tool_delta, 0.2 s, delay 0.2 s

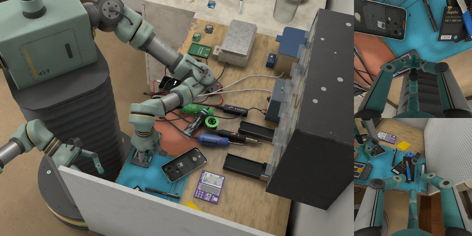R -250 1118 552, 78 50 -38, -51 15 -85, 36, tips 0 -26 146, 23 13 147, -22 12 146. L -90 1164 667, 0 100 0, -28 0 -96, 7, tips 0 14 146, 10 -5 147, -8 -3 146. Base. Camera 1259, 1 82 58, 100 -1 0

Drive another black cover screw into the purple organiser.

R500500500500500500501t500501500i499500499m500500500 L501500503500500500511t500472482i479518482m519519483 B500500500
